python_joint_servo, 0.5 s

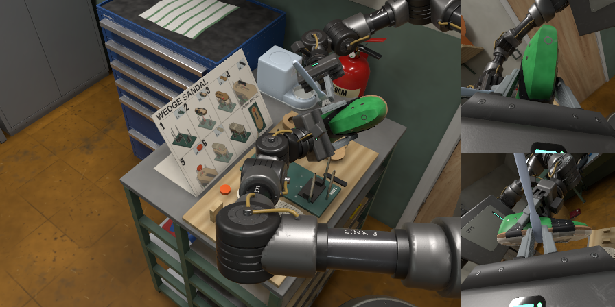R joints 86 37 -110 87 11 72 -67, 486 -82 399, -53 85 -3, 71 42 -56, 17. L joints 87 30 -115 104 16 43 -147, 413 -34 399, -45 -89 -1, -63 33 -70, 72. Torso joints 877. Base. Camera 251 726 1096, 36 -56 -74, -85 -53 0
right.servo_j([1.508, 0.642, -1.923, 1.514, 0.197, 1.252, -1.166])
right.gripper.move(0.017)
left.servo_j([1.526, 0.516, -2.005, 1.823, 0.285, 0.746, -2.562])
left.gripper.move(0.072)
torso.move(0.877)
base.move(0.000, 0.000, 0.000)

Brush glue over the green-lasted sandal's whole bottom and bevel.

right.servo_j([1.550, 0.713, -1.957, 1.544, 0.149, 1.179, -1.137])
right.gripper.move(0.000)
left.servo_j([1.525, 0.516, -2.004, 1.824, 0.287, 0.747, -2.563])
left.gripper.move(0.063)
